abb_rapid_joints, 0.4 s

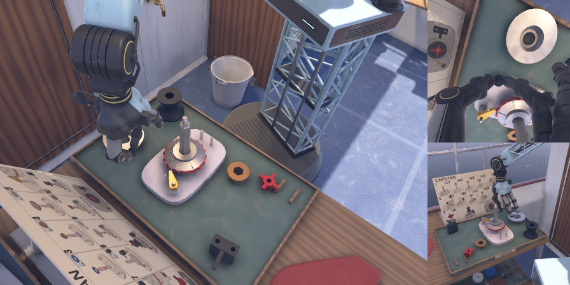R joints 7 57 44 88 133 -56 9, 758 253 107, -1 -5 -100, -73 -68 4, 12, tips 0 -19 175, 30 97 176, 0 16 177, -30 96 176. Torso joints 584. Camera 820 709 699, -33 -51 -79, -88 47 7
MoveAbsJ [6.7,56.9,43.6,88.2,133.0,-56.4,9.5], vmax, fine, tool0;
g_MoveTo 11.7;
Set_thumb [0.0,-18.7,175.5];
Set_index [30.3,97.0,175.8];
Set_middle [0.0,16.3,177.3];
Set_ring [-30.3,95.7,175.8];
Set_torso [584.4];

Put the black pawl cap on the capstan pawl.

MoveAbsJ [4.7,58.7,46.1,84.2,130.8,-59.4,-5.8], vmax, fine, tool0;
g_MoveTo 0.0;
Set_thumb [0.0,-8.8,172.0];
Set_index [30.3,97.3,175.7];
Set_middle [0.0,1.1,171.5];
Set_ring [-30.3,94.5,176.2];
Set_torso [583.6];
